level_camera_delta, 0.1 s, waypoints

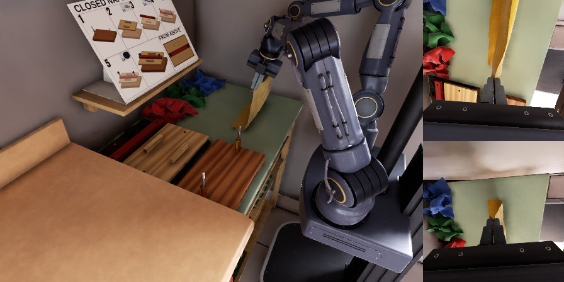R 289 472 1190, -23 97 12, 86 26 -44, 2. L 169 472 950, -21 96 16, 87 26 -42, 2. Base. Camera 680, 1 61 79, 100 -1 0

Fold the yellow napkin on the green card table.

R536545482494500488499 L536545482494501488499 B500500500
